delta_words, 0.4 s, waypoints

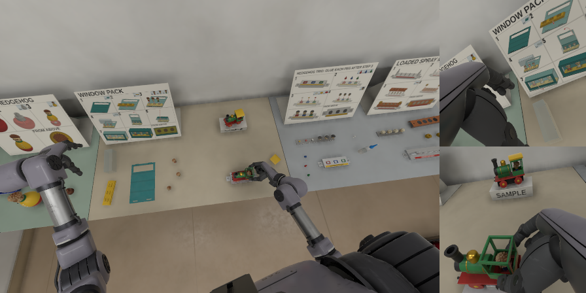R 152 820 178, -70 71 -7, 4 14 99, 20, tips 15 21 124, 22 68 126, 5 45 63, -12 43 56, -28 40 51. L -553 632 192, 0 100 0, 36 0 -93, 96, tips 15 12 123, 26 -105 124, 5 -106 125, -16 -106 122, -40 -102 103. Base. Camera 882, 0 93 36, 100 0 0

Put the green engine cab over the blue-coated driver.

R down 11 near 1 tipaway 0 close 15t507536487i497465484r500500500l500500500 L right 0t500500500 B500500500
